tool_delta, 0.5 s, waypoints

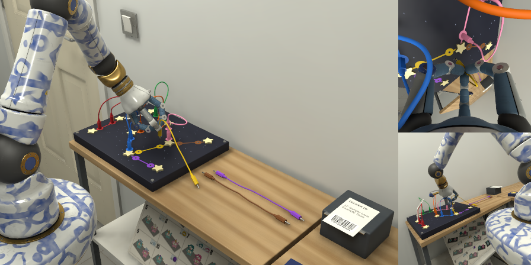R -130 696 1247, 59 81 -7, 78 -59 -21, 5, tips 0 -9 131, 9 4 133, -11 5 133. Base. Camera 788, -1 50 87, 100 2 0

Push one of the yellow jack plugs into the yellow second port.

R500491507500500500495t500504498i491496494m508496494 B500500500
